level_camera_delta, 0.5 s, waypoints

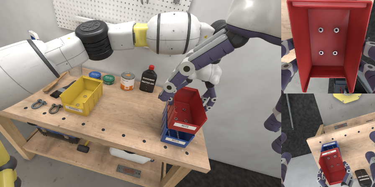R 203 176 204, 0 100 0, -89 0 46, 202, tips 29 -117 235, 29 116 235, -29 116 235, -29 -116 235. L 311 419 501, 0 100 0, 99 0 -16, 143, tips 29 85 235, 29 -83 235, -29 -83 235, -29 85 235. Camera 1532, 10 62 77, 99 -16 0

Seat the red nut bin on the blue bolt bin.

R500500500i500500500m500500500r500500500 L500502500500500500522t500511500i500488500m500488500r500511500
